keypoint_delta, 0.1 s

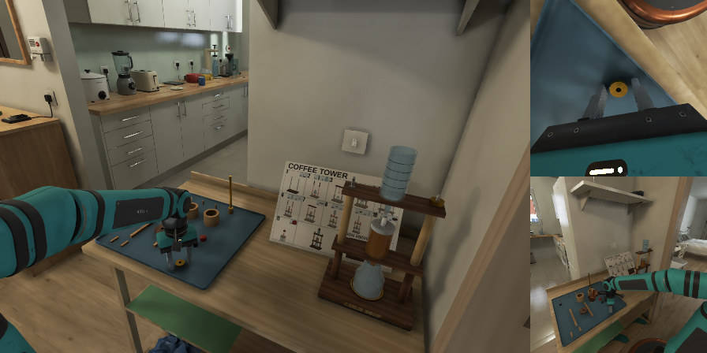R -245 657 692, 0 100 0, -87 0 -50, 44. Base. Camera 676, 2 44 90, 100 -4 0

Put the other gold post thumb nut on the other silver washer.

R500500500477500487523500513 B500500500
